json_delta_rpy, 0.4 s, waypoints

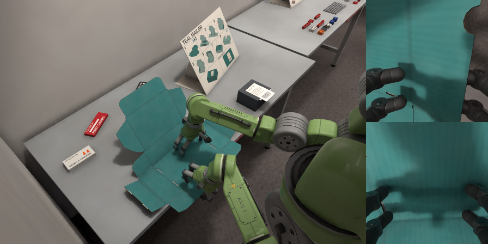R 571 -42 21, 19 1 -98, 1 100 1, 94, tips 18 -55 147, 18 55 147, -18 54 146, -18 -54 147. L 426 81 9, 44 1 -90, -90 -2 -44, 49, tips 19 33 131, 18 -32 131, -18 -32 131, -18 33 131. Base. Camera 103 462 893, 48 -48 -73, -73 -68 -2

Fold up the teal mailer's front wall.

{"right": {"position": {"x": -1.3, "y": -0.5, "z": -9.3}, "rotation": {"roll": -0.4, "pitch": -0.1, "yaw": 0.2}, "grip": 0.63, "thumb": {"thumb_x": 0.0, "thumb_y": 3.4, "thumb_z": 0.8}, "index": {"index_x": 0.0, "index_y": -2.9, "index_z": 1.1}, "middle": {"middle_x": 0.0, "middle_y": 0.0, "middle_z": 0.7}, "ring": {"ring_x": 0.0, "ring_y": -0.3, "ring_z": 0.0}}, "left": {"position": {"x": 17.4, "y": 0.5, "z": 36.9}, "rotation": {"roll": -0.1, "pitch": 0.0, "yaw": 0.0}, "grip": 0.38, "thumb": {"thumb_x": 0.0, "thumb_y": -1.0, "thumb_z": -0.4}, "index": {"index_x": 0.0, "index_y": 0.1, "index_z": 0.1}, "middle": {"middle_x": 0.0, "middle_y": -0.3, "middle_z": 0.0}, "ring": {"ring_x": 0.0, "ring_y": -2.6, "ring_z": -0.5}}, "base": {"forward": 0.1, "left": 0.0, "turn_left": 0.0}}
